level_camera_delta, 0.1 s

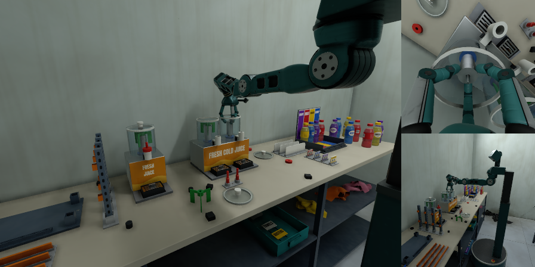R 165 201 1081, -1 100 0, -79 -1 -61, 37, tips 0 -27 152, 23 13 153, -23 13 153. Base. Camera 452, -1 24 97, 100 4 0

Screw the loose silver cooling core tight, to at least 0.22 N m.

R500498500500500500507t500497499i503502500m497502499 B500500500
